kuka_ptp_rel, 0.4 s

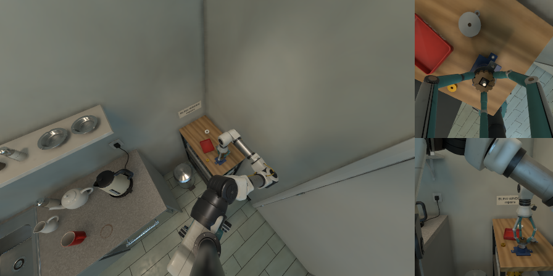R joints -46 37 52 112 -124 96 1, 172 -552 85, 1 0 -100, -93 37 -1, 46, tips 0 -30 199, 26 15 200, -25 15 199. Torso joints 547. Base. Camera 5 -70 1197, 28 -44 -85, -85 -53 0

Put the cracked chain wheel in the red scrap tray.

GRIP(27.3)
SET_thumb({thumb_x 0.0, thumb_y 9.2, thumb_z -2.6})
SET_index({index_x -14.1, index_y -7.9, index_z -4.6})
SET_middle({middle_x 12.7, middle_y -7.6, middle_z -3.6})
